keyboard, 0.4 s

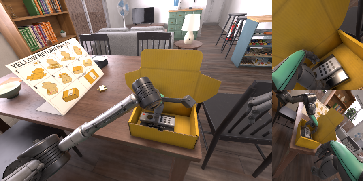R 319 298 209, -18 97 13, -72 -22 66, 34, tips 15 22 124, 21 71 125, 4 71 125, -13 72 122, -27 74 110. L 54 382 331, 0 100 0, -30 0 -96, 59, tips 15 -10 124, 24 -83 125, 6 -84 125, -10 -40 66, -21 -39 59. Base. Head 18 22. Camera 1186, -5 60 80, 100 8 0

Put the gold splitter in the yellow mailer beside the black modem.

R> x1 L> a41 r55 w7 z17 thumb 0 8 0 index 0 -8 0 middle 0 -7 0
